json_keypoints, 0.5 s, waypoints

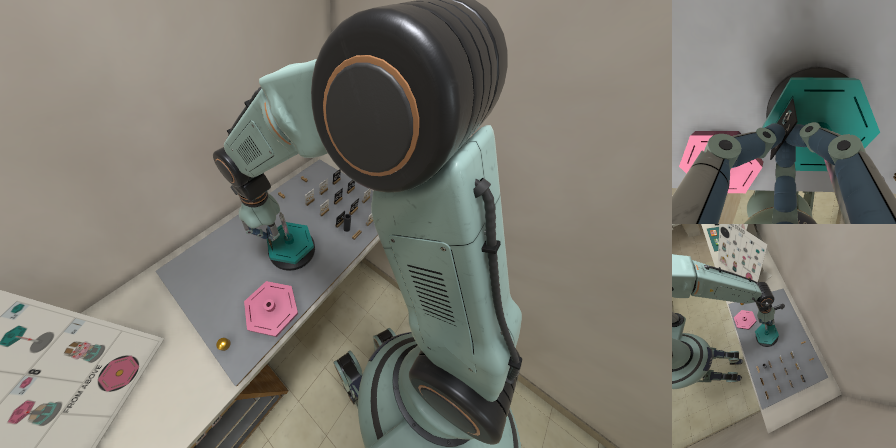R 434 183 976, 4 4 -100, -16 -99 -5, 0, tips 0 -8 147, 7 5 146, -6 5 146. Base. Camera 38 176 1498, 52 -27 -81, -46 -89 0
{"arm": {"points": [429.7, 178.0, 1096.2, 435.7, 193.3, 976.9, 432.4, 173.3, 975.9], "thumb": [0.0, -7.5, 146.9], "index": [6.7, 5.4, 146.0], "middle": [-6.3, 5.4, 146.3]}, "base": [0.0, 0.0, 0.000]}

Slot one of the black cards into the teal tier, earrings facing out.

{"arm": {"points": [430.0, 178.0, 1091.0, 435.9, 193.1, 971.7, 432.7, 173.4, 970.7], "thumb": [0.0, 0.5, 142.1], "index": [0.0, 0.1, 141.7], "middle": [1.3, -0.5, 141.8]}, "base": [-0.1, 0.4, 0.000]}
